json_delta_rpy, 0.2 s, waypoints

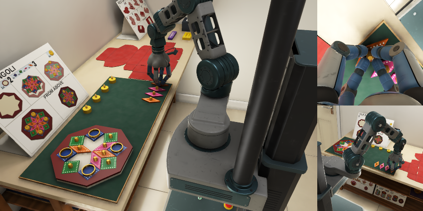R 359 -381 34, 0 0 -100, -3 100 0, 18, tips 0 -19 158, 16 0 157, 0 18 159, -14 0 157. Base. Camera 7 636 665, 27 -76 -59, -95 -31 -4

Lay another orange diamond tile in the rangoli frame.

{"arm": {"position": {"x": -0.4, "y": -0.3, "z": -1.6}, "rotation": {"roll": 0.1, "pitch": 0.4, "yaw": 0.0}, "grip": 0.02, "thumb": {"thumb_x": 0.0, "thumb_y": 6.8, "thumb_z": -3.1}, "index": {"index_x": -9.3, "index_y": 0.0, "index_z": -4.9}, "middle": {"middle_x": 0.0, "middle_y": -12.8, "middle_z": -6.4}, "ring": {"ring_x": 7.8, "ring_y": 0.0, "ring_z": -4.7}}, "base": {"forward": -0.4, "left": 0.0, "turn_left": 0.0}}
